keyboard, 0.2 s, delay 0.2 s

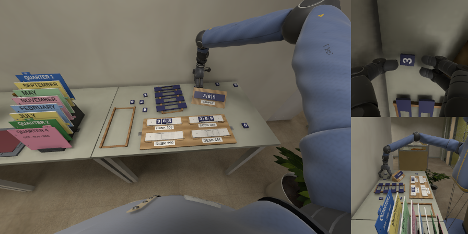R 174 581 826, -1 100 8, 7 8 -99, 47, tips 0 -35 158, 15 34 161, -15 34 160. Base. Head 1 50. Camera 606, 0 77 64, 100 0 0

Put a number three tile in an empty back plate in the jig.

> f11 w1 e1
